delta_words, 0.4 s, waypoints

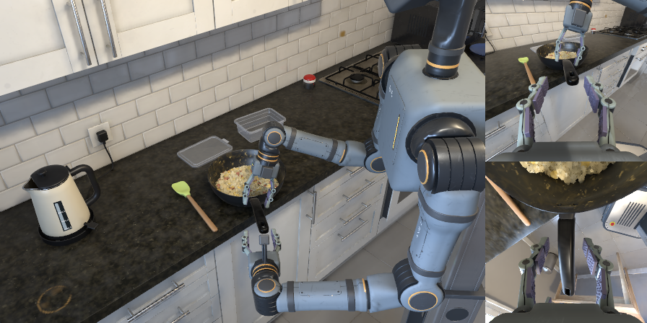R 7 902 1026, -25 94 -22, 97 26 3, 58. L 12 861 830, -5 16 99, 100 0 5, 62. Camera 999, -2 59 81, 100 4 0

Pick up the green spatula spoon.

R right 2 up 46 away 10 tipaway 1 tipleft 1 L right 3 away 2 ccw 1
